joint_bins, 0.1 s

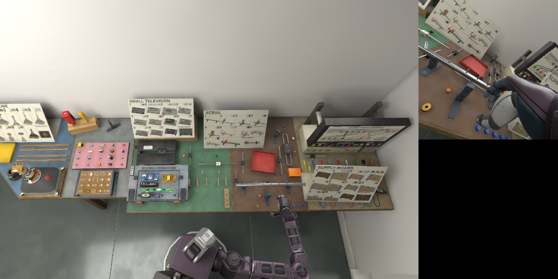R joints 63 79 -80 104 66 -34 26, 497 -335 904, 9 7 -99, 98 17 11, 32, tips 12 17 104, 20 62 105, 5 62 105, -8 34 56, -18 33 50. Torso joints 664. Base. Camera 22 -61 2472, 41 15 -90, 37 -93 1

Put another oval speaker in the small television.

128 128 128 128 128 128 128 104 128 128 128 128 128 128 128 128 128 128 128 128 128 128 128 128 137 118 127
